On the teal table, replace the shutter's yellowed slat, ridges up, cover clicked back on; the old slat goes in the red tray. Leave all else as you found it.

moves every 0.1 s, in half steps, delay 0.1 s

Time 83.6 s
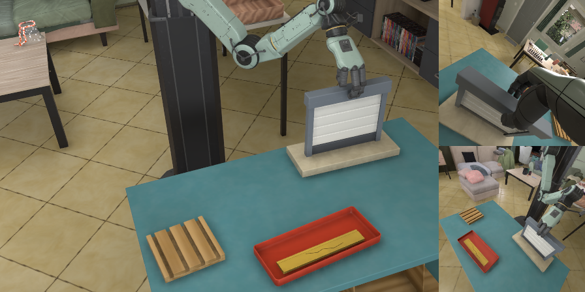C537 R587708589500600500527500404050t520521648i531590650m508591650r487549579e513701647

R499462502496498498500
R498466504490496497500
R495470506483494494500
R491466509474492489500
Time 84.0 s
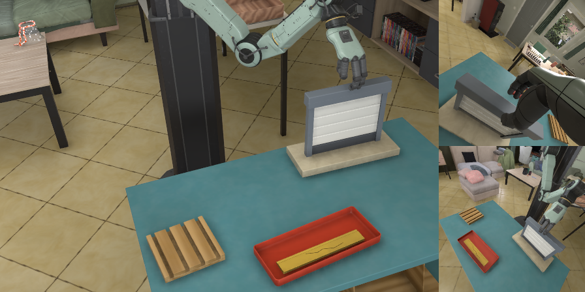C537 R587700589501600496529496404050t520521648i531590650m508591650r487549580e514699647

R486464513470492489500
R480466517470492489500
R474468520470490489500
R470472523468490488500
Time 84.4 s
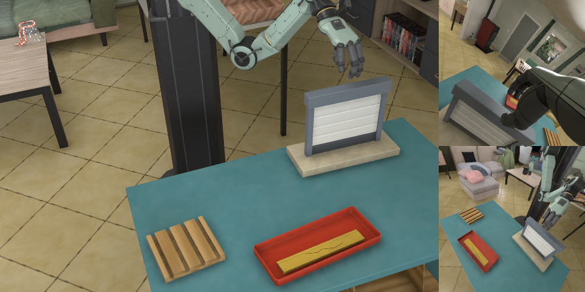C537 R585692591510596476533474409050t520521648i531590650m508591650r487549580e509706654

R465476525471490487500
R462480526472492488500
R466484523476494490500
R476490517483494494500
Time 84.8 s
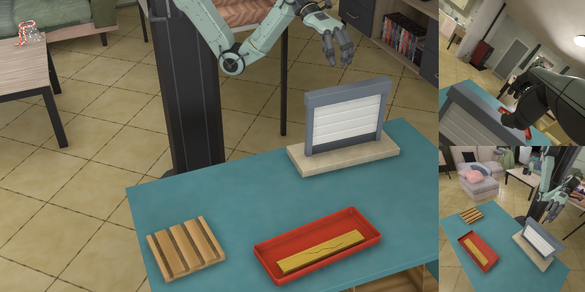C537 R578686595521587456536451421050t520521648i531590650m508591650r487549580e497715661

R486496511490496497500
hold
hold
hold
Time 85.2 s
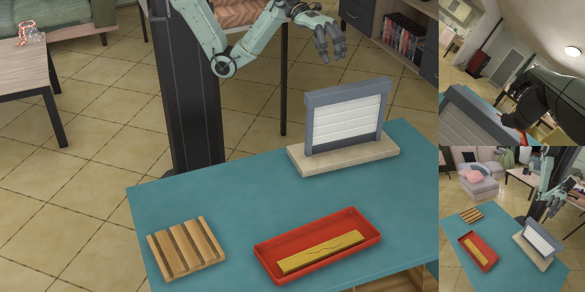C537 R575684598525582449537443426050t520521648i531590650m508591650r487549580e491719665

hold
hold
hold
hold
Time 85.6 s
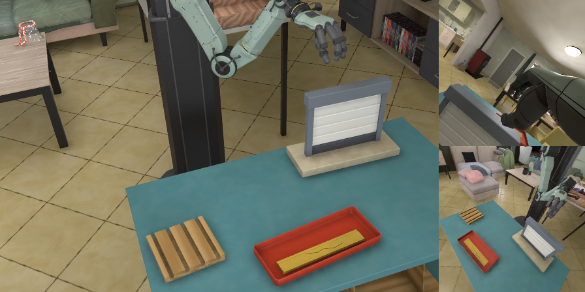C537 R575684598525582449537443426050t520521648i531590650m508591650r487549580e491719664

hold
hold
hold
hold
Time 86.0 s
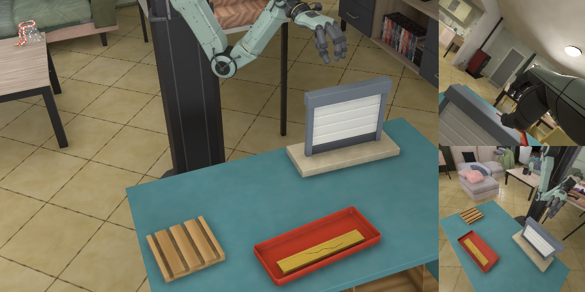C537 R575684598525582449537443426050t520521648i531590650m508591650r487549580e491719664

done
